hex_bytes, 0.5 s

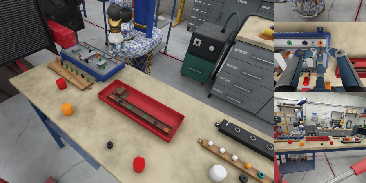R -106 549 864, -1 100 0, 39 0 -92, 6, tips 0 -10 146, 9 6 146, -11 6 146. Base. Camera 611, 3 71 70, 100 -5 0

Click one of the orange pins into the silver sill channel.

8047F6855800800800FFF8007D182383382082E7C681E832800800800
